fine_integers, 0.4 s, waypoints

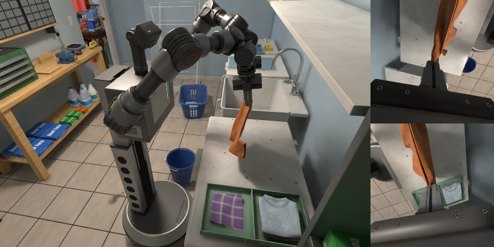R 548 -11 1228, 17 0 -99, 98 6 16, 3. L 538 197 1228, 16 0 -99, -99 -6 -16, 4. Base. Camera 556 -858 1713, -27 77 -58, 95 30 -4
54757,-1141,122771,20694,21975,1762,266,53849,19680,122847,-22003,20743,-1742,350,0,0,0

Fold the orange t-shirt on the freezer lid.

62044,-96,121811,19954,20017,4085,0,61997,20916,121777,-20076,19967,-4059,0,4,0,-2
